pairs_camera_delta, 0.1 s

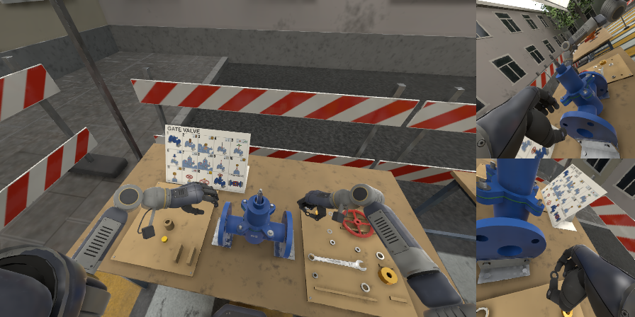R 274 220 720, -9 76 64, -69 -51 52, 6, tips 18 31 107, 19 60 108, 7 44 67, -10 41 59, -22 41 54. L -102 165 611, 43 53 73, -84 53 11, 40, tips 15 -19 124, 21 -74 125, 4 -74 125, -12 -75 122, -28 -77 109. Base. Camera 1490, 0 -71 -70

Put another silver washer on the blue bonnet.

R: position x=-29 y=-27 z=-28 rotation rx=-0.1 ry=+3.2 rz=+3.2 grip=-6 thumb thumb_x=+0 thumb_y=+3 thumb_z=-2 index index_x=+0 index_y=-4 index_z=-2 middle middle_x=+0 middle_y=+0 middle_z=-1 ring ring_x=+0 ring_y=+1 ring_z=-1 little little_x=+1 little_y=+0 little_z=+1 | L: position x=+0 y=+0 z=+0 grip=+1 thumb thumb_x=+0 thumb_y=+0 thumb_z=-1 index index_x=+0 index_y=+0 index_z=+0 middle middle_x=+0 middle_y=+0 middle_z=+0 ring ring_x=+0 ring_y=+0 ring_z=+0 little little_x=+0 little_y=+0 little_z=+0 | base forward=+0 left=+0 turn_left=+0.0
